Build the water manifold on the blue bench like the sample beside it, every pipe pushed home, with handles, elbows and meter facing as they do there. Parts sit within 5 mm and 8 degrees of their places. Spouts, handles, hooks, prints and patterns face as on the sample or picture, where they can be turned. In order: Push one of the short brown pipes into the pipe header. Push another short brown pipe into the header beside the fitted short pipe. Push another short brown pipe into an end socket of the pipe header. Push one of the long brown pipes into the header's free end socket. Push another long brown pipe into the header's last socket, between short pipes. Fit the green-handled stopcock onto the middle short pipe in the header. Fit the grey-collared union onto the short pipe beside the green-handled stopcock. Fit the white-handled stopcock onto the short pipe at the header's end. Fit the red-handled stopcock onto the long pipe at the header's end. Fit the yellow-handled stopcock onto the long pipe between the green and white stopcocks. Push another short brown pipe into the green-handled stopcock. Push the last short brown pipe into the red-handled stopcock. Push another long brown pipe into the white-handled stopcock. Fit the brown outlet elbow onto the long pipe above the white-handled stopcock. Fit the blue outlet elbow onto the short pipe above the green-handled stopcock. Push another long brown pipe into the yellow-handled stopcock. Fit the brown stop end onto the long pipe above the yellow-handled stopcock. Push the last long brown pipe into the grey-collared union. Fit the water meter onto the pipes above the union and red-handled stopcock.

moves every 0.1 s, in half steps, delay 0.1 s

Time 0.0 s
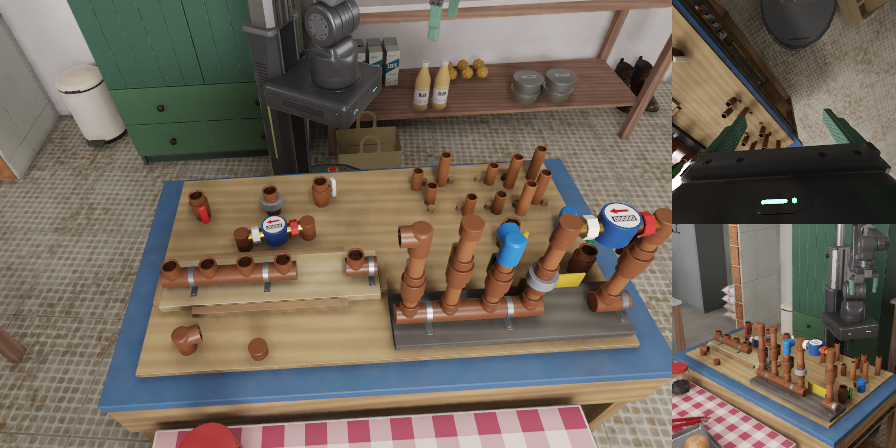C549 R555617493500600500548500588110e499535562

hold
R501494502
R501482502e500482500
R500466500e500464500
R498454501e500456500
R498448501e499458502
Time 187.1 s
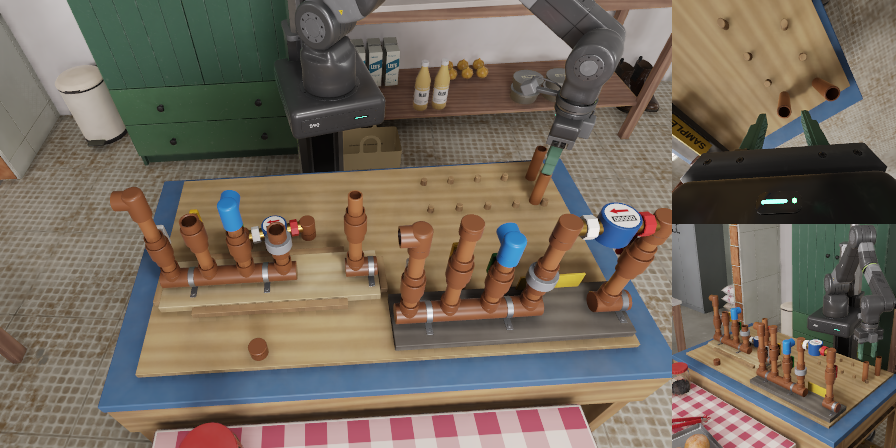C549 R607662428500600500546500589048e555549483

R498502501500498500500
hold
hold
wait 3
R494498502
hold
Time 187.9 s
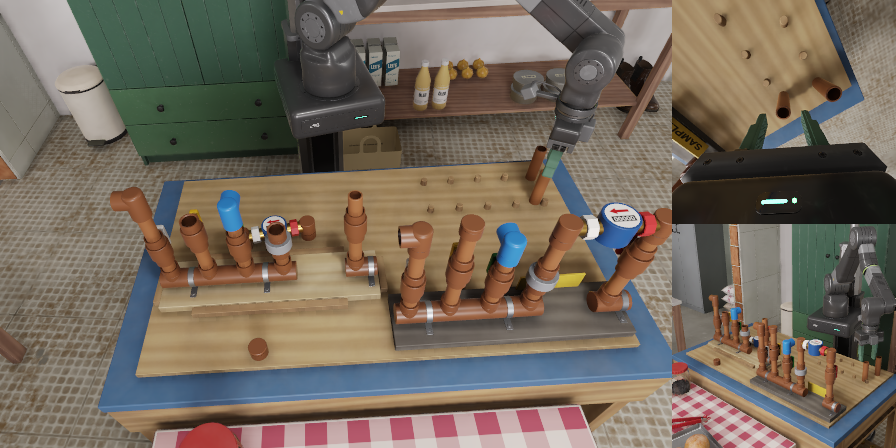C549 R607663428500600500546500589048e556550483

hold
R496498501
hold
R498498501
R498508501
R498524501
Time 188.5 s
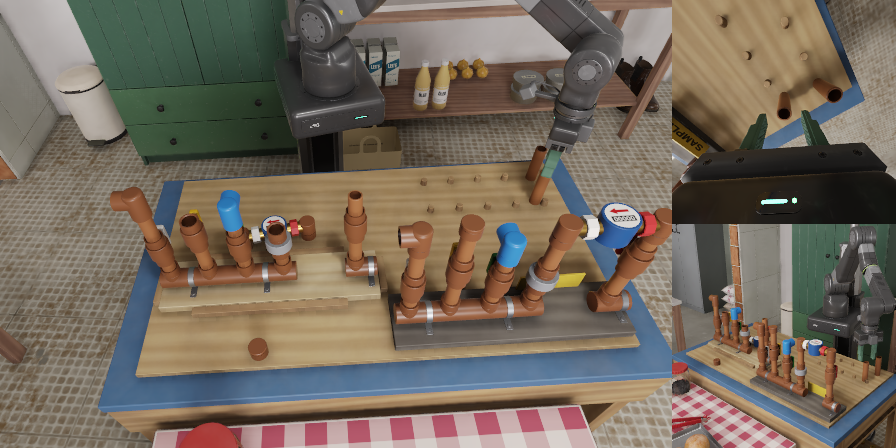C549 R607663428500600500546500589048e555550483

R498540501
R500550500
R499542502
R499524502
R497508503
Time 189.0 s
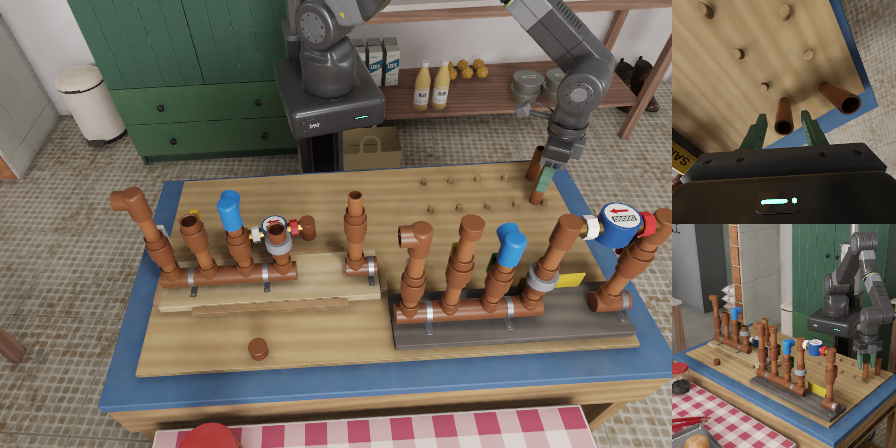C549 R607675428500600500546500589048e559555480

R496502501
hold
R498498501500500500460
R498498501500500500460
R498498501500500500460
R499498502499500498466
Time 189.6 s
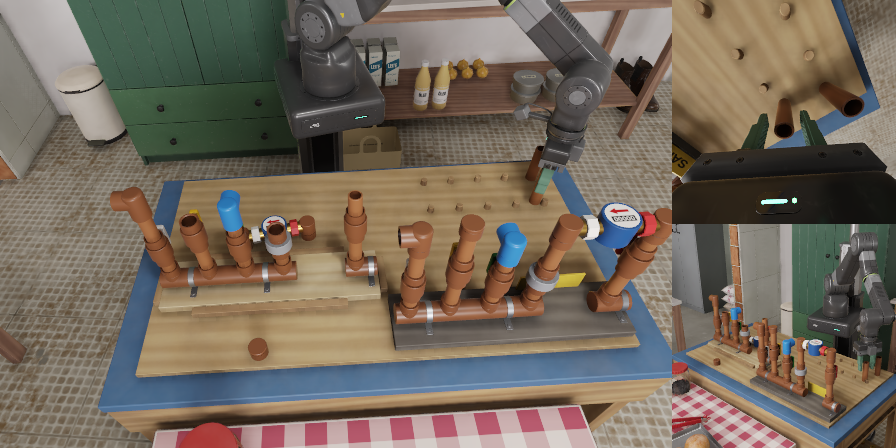C549 R607675428500600500546500589034e560556480

hold
hold
hold
hold
R496484501
R494468500
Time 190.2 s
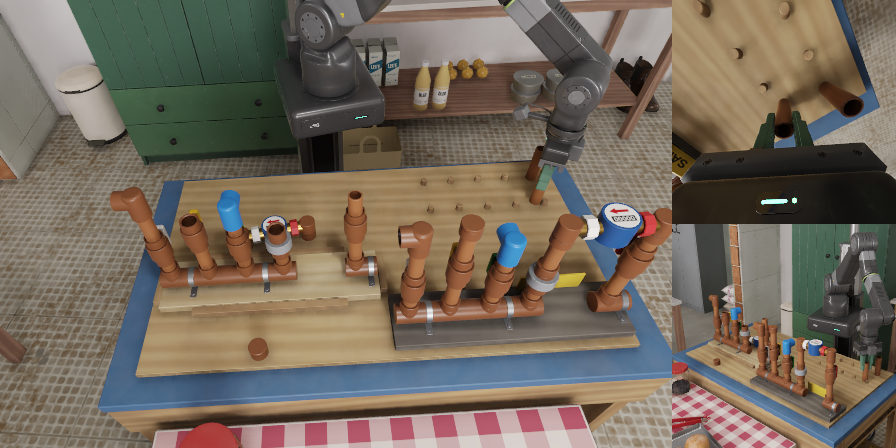C549 R607675428500600500546500589023e559556480

R484452496500504500500
R469442492500506500500
R435442483500510500500
R407446472500516500500
R391452467500520500500
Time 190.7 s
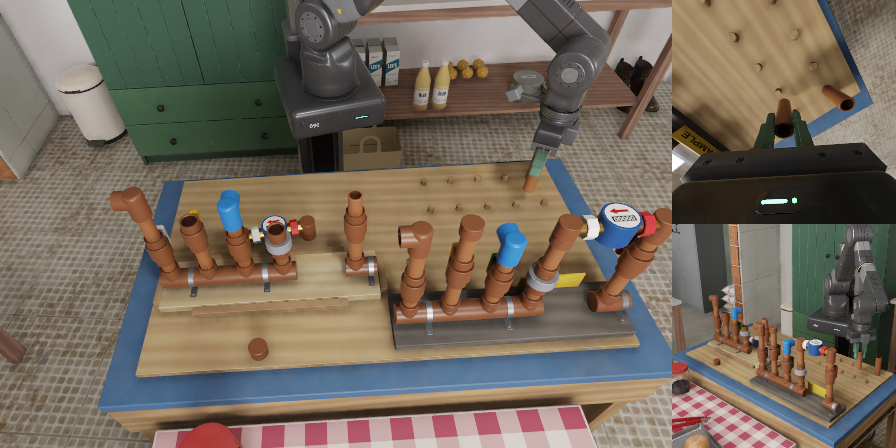C549 R600663426500600500550500587023e551547482

R384458466501520502500
R384460466501520502500
R384458466500520500500
R384458466500520500500
R384458466501518502500
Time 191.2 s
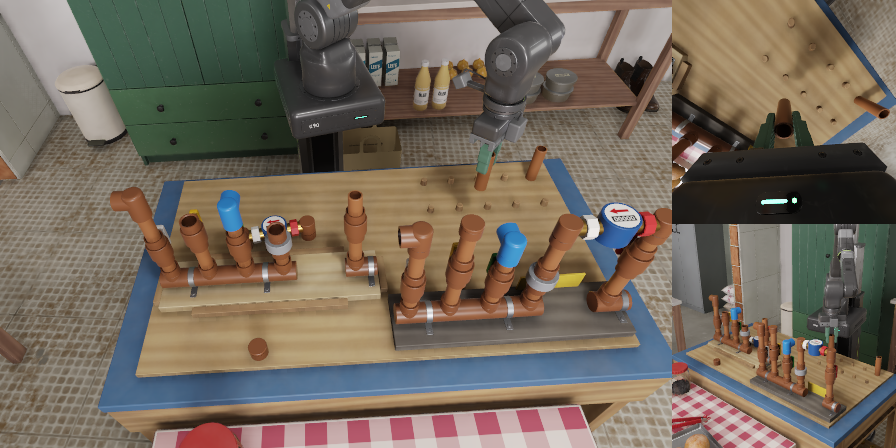C549 R566650415501600500567499575023e532536480

R384460466501520502500
R384458466498520501500
R384458466498520501500
R385458468501520502500
R386460466501520502500
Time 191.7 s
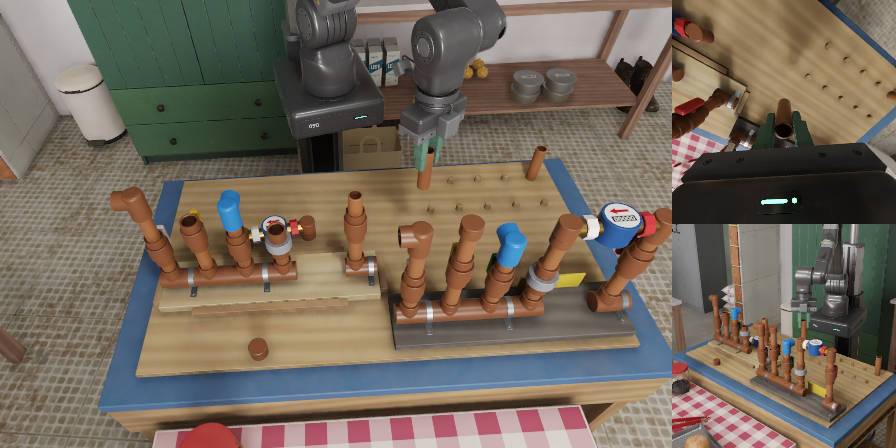C549 R537640407501600500578500562023e515530481

R386460466500520500500
R384458466500520500500
R385458468499518502500
R387458468499520502500
R386460466501520502500
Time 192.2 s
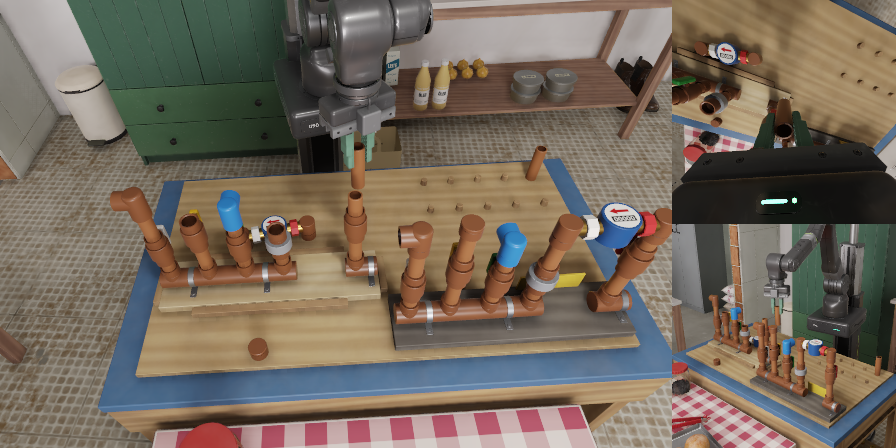C549 R503628396500600500589500545023e502528480

R386460466500520500500
R387460468500520500500
R387458468499520502500
R387458468499520502500
R387460468500520500500
